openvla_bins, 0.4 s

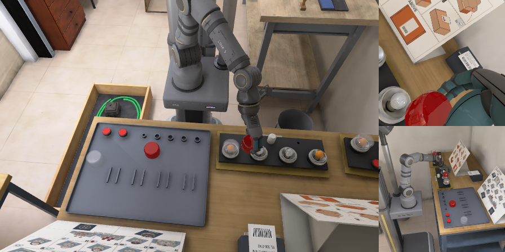R 203 50 834, 2 55 84, 19 82 -54, 52, tips 13 8 105, 20 72 105, 5 73 105. Base. Camera 1735, -3 -55 -83

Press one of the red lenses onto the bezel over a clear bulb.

141 132 134 127 127 126 116 128 128 128 128 128 128 128 128 128 128 128 128
